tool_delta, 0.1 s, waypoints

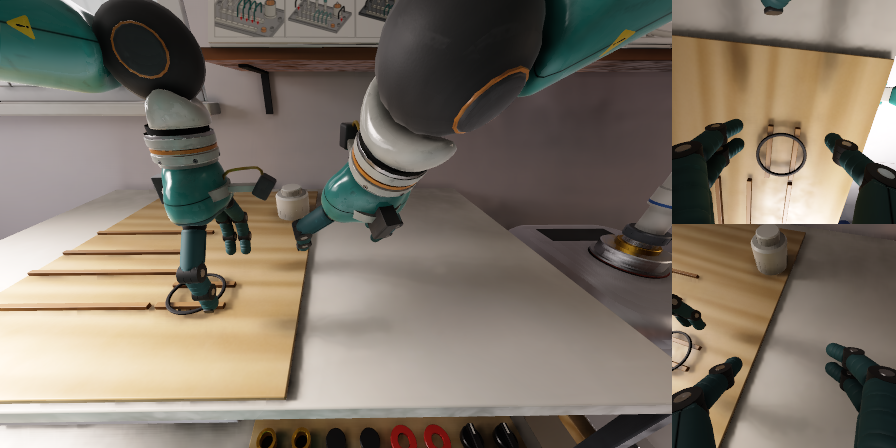R 8 173 269, -21 81 55, 93 0 36, 92, tips 0 -55 146, 12 54 147, -12 54 147. L -152 206 236, 0 100 2, 6 2 -100, 89, tips 0 54 145, 12 -52 147, -12 -52 147. Base. Head 0 30. Camera 267, 0 50 87, 100 0 0

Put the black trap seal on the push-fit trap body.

R500500500500500500500t500500500i500500500m500499500 L500499500500500500501t500501500i500500500m500500500 B500528500 E499499
